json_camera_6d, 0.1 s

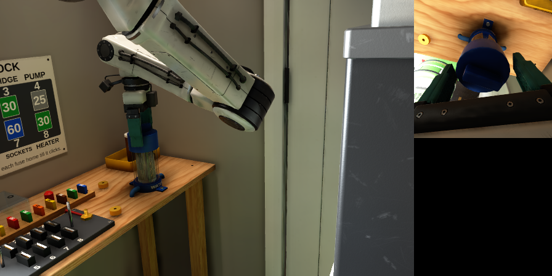R -168 -6 936, 5 95 30, 9 -30 95, 94. Base. Camera 405, -5 -95 -29
{"arm": {"position": [-0.168, -0.006, 0.936], "rotation": [-0.994, 0.025, 0.102, 0.090, -0.299, 0.950], "gripper": 0.094}, "base": [0.000, 0.000, 0.000]}

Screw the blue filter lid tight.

{"arm": {"position": [-0.168, -0.006, 0.936], "rotation": [-0.997, 0.034, 0.073, 0.059, -0.299, 0.953], "gripper": 0.094}, "base": [0.000, 0.000, 0.000]}
